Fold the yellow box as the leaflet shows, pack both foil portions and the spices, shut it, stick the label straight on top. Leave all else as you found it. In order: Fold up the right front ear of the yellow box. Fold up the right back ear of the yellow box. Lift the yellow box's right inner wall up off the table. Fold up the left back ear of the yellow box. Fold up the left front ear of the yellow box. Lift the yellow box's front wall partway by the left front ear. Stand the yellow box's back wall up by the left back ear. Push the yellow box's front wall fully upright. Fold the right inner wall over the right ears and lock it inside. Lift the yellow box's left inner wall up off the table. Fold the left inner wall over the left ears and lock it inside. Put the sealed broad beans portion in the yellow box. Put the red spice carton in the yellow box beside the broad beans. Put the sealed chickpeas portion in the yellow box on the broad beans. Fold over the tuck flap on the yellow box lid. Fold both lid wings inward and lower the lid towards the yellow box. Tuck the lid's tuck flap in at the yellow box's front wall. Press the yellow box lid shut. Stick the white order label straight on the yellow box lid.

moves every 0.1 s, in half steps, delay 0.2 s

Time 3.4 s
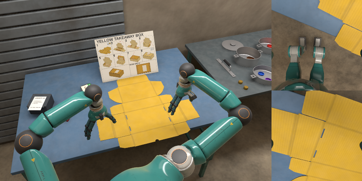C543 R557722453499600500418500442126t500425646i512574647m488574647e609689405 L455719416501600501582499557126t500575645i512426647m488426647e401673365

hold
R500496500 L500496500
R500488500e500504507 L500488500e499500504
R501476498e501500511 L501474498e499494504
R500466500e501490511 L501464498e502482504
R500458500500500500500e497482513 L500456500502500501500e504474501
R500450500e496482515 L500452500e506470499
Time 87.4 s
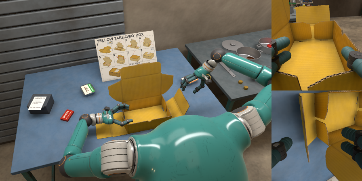C543 R571712474448585489417447482072t500455645i512544646m488544646e658673434 L486738455598505521521511403075t500546646i512453647m488453647e426722369

R552604517497500510500t500512485i500489486m500489486
R539606515499500512500t500509493i500501501m500501501e514542475
R498592503496500512500t500506499i500498502m500498502e499548492
R452566491496500512500t500496502i500498498m500498498e482550507
R427528484t500496499i500497495m500497495
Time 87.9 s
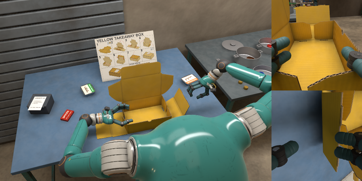C543 R579728477443581487421442482048t500467633i512531632m488531632e661680428 L486738455598506521521511403075t500546646i512453647m488453647e426722369

R421496482500500503500t500499496i500499496m500499496
R421486482t500504497i500499500m500499500
R424486484t500512494i500492497m500492497
R430486487t500514494i500490496m500490496
R433490486501500498500t500498500i500501499m500501499
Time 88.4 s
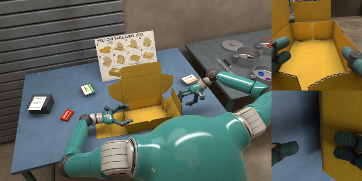C543 R563738473437576486426435483045t500468630i512530631m488530631e655689432 L486738455598505521521511403076t500546646i512453647m488453647e426722369

R440498487i500506502m500506502
R444506487501500496500i500509502
R454516490502500491500i500506501
R463524492503500487500i500504501
R474532495502500484500i500500501m500501500
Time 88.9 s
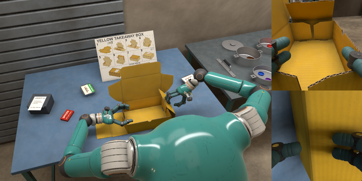C543 R545736470438578486424437483042t500470629i512529630m488529630e645693439 L486738455598505521521511403076t500546646i512453647m488453647e426722369

R481536498505500481500i500498500
R488540499505500474500
R493542500508500466500e454490530
R494544501509500462500i500497500
R496544502509500462500m500499501
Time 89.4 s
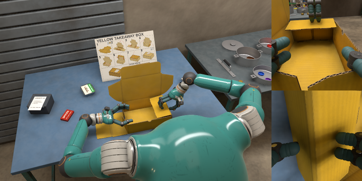C543 R539743468450586489417448481046t500469629i512532631m488531630e636694445 L486738455598505521521511403076t500546646i512453647m488453647e426722369

R496540502508500463500m500499500
R499536502508500466500
R499528502508500473500
R499522502505500481500
R499512502503500490500
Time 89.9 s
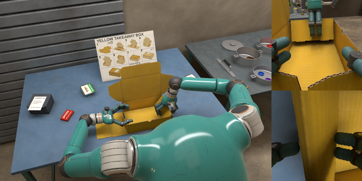C543 R539755468484599496404483478044t500469629i512530630m488530631e621693452 L486738455598505521521511403076t500546646i512453647m488453647e426722369

R499504502501500496500
hold
hold
R502502501499500502500t500505500m500496500
R503504502499500504500t500513500i500499500m500488500
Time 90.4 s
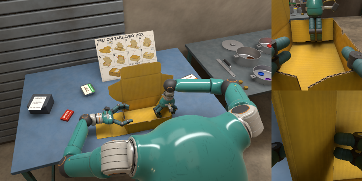C543 R539758468493600499403493478044t500469629i512529631m488530630e616693454 L486738455598505521521511403076t500546646i512453647m488453647e426722369

R503504502498500506500i500499500m500491500
R505504504498500506500t500509500i500501500m500502500
R505502504498500506500t500496499i500497499m500499498
R503502502498500506500t500500497i500492497m500493496
R503502502499500504500t500506494i500488495m500486494
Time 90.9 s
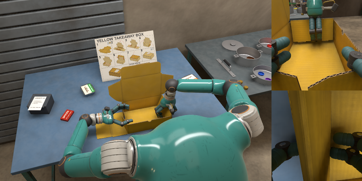C543 R540758469490599498403489478030t500480630i512529631m488525631e618694453 L486738455598505521521511403076t500546646i512453647m488453647e426722369

R505502504499500504500t500510494i500489496m500486495
R506504505499500504500t500510496i500489497m500487495
R506502505498500506500m500488496
Rt500508498i500491498
Rt500508498i500491497m500488495
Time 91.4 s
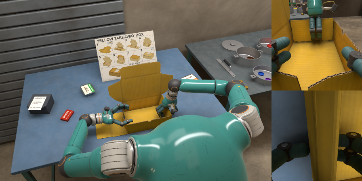C543 R541759469485599497404485478020t500483625i512520628m488520629e621695452 L486738455598505521521511403076t500546646i512453647m488453647e426722369

Rt500508498i500490496m500487494
Rt500508498i500489496m500486494
Rt500508498
R500500503500500503500t500509497i500489495
R500500503499500504500t500510497m500486493
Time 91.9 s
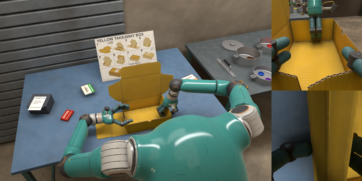C543 R541759469484599496404483478014t500486625i512518629m488517630e622695451 L486738455598505521521511403076t500546646i512453647m488453647e426722369

R500500503498500509500
R500500503497500510500i500488494m500486492
R502500501497500510500
R502500501497500510500
R502502501497500510500
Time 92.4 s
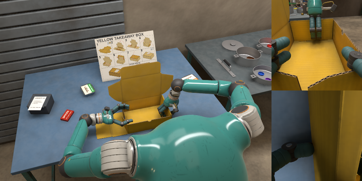C543 R542759469479598496405479478010t500488626i512516630m488515631e625695450 L486738455598505521521511403076t500546646i512453647m488453647e426722369

R502502501497500510500
R503500502497500510500
R503500502497500510500t500507499i500488493m500486491
R503500502498500509500
hold
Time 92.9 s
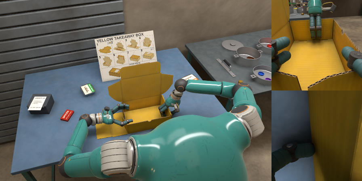C543 R542759469471595494407470479009t500489625i512515630m488515631e629696448 L486738455598505521521511403076t500546646i512453647m488453647e426722369

hold
R503500502498500503500
hold
Rt500506499i500488491m500485489
hold
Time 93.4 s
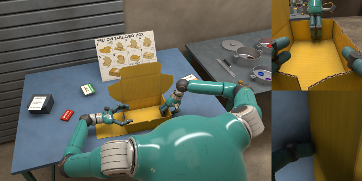C543 R542759469468594493408467479009t500489625i512515631m488515632e630697447 L486738455598505521521511403076t500546646i512453647m488453647e426722369

hold
hold
Rt500506500
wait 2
R500500503500500497500t500503500i500493496m500492495
R497500500502500491500t500500499i500499500m500499500
R494498501503500490500t500498500i500502500m500502500
R493500500503500490500t500497500i500503500m500503500
R493502500503500490500t500497501i500504499m500504499
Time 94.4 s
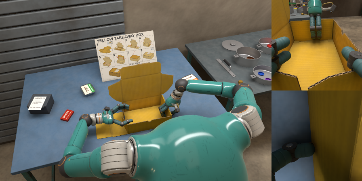C543 R542759469470595493407470479009t500489625i512516631m488515632e628696448 L486738455598505521521511403076t500546646i512453647m488453647e426722369

R492500501501500488500t500492502i500507499m500508499
R492500501503500487500t500483503i500514499m500514498
R493502500503500487500t500481503i500514499m500514498
R493502500503500487500t500487503i500512499m500511498
R493502500503500487500t500496502i500507499m500507498
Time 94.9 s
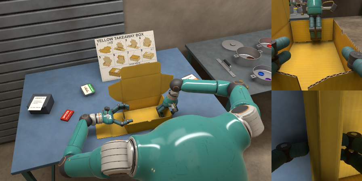C543 R540758469482598496404482478029t500479628i512525631m488525632e622695451 L486738455598505521521511403076t500546646i512453647m488453647e426722369

R493502500504500488500t500501501i500503500m500503499
R493502500503500490500t500503499i500497500m500500499
R494500501502500491500t500502499i500494501m500497501
Ri500493500m500495501
Ri500494501m500495502
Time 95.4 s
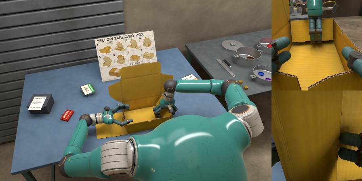C543 R539759468493600499403493478051t500468630i512536630m488536629e615694454 L486738455598505521521511403076t500546646i512453647m488453647e426722369

Ri500495500m500496501
hold
hold
hold
R502502501
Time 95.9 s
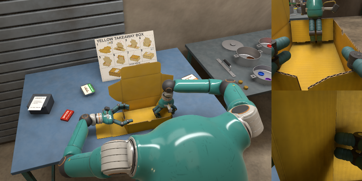C543 R539759468495600499403495478044t500469629i512530631m488531631e614694454 L486738455598505521521511403076t500546646i512453647m488453647e426722369

hold
Ri500498499
hold
hold
R500502503499500504500t500506500i500499500m500495500
R503500502498500509500
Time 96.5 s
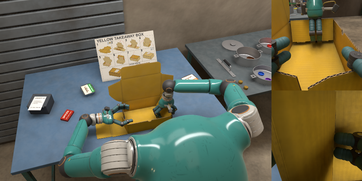C543 R539759468495600499403495478044t500469629i512529631m488530631e614694454 L486738455598505521521511403076t500546646i512453647m488453647e426722369

R506500502497500510500m500498500
R505502504497500510500t500503500m500501500
R505502504497500510500
R505500504497500510500
R505500504497500508500t500502500
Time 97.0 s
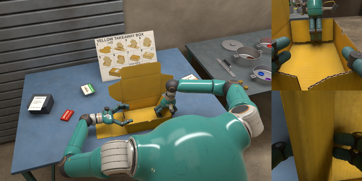C543 R540759469488599498403488478037t500475629i512529631m488528631e619695453 L486738455598505521521511403076t500546646i512453647m488453647e426722369

R505502504497500508500i500500499
R503502502497500510500
R504502501497500510500t500501500
R506500502498500509500t500501500
R506500502498500509500m500499499
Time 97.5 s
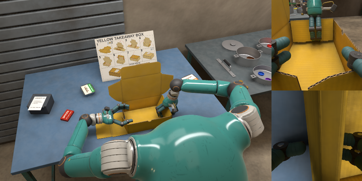C543 R540759469481598496404480478036t500477630i512530631m488530631e624696450 L486738455598505521521511403076t500546646i512453647m488453647e426722369

R505500504497500510500
R505502504497500510500
R503502502497500510500t500496500
R503500502498500509500t500500499i500496499m500496499
R503502502t500506496i500492497m500491497
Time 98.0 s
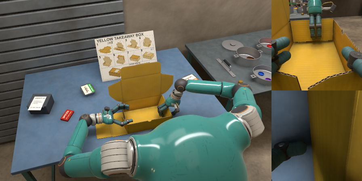C543 R542759469471595494407470479035t500478630i512530631m488530631e629697448 L486738455598505521521511403076t500546646i512453647m488453647e426722369

R502502501499500502500t500512493i500488495m500487495
Rt500511494i500489496m500488495
Rt500508497i500490497m500490496
Rt500505500i500492498m500491497
Rt500504500i500492498m500491497
